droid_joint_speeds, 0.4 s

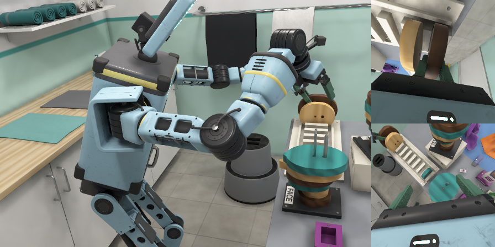R joints 110 35 -51 86 -100 93 7, 612 -182 377, 44 37 -82, 64 -77 0, 110. L joints 89 31 -43 43 60 -63 -16, 754 389 107, 55 -16 -82, 27 96 0, 28. Torso joints 447. Base. Camera 340 -1202 765, -11 90 -42, 99 7 -10

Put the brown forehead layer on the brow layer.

[0.00, 0.00, 0.00, 0.01, 0.00, 0.00, 0.00, 0.00, 0.06, 0.03, 0.01, 0.08, -0.01, -0.10, 0.05, 1.00, 0.000, 0.000, 0.000, 0.000]
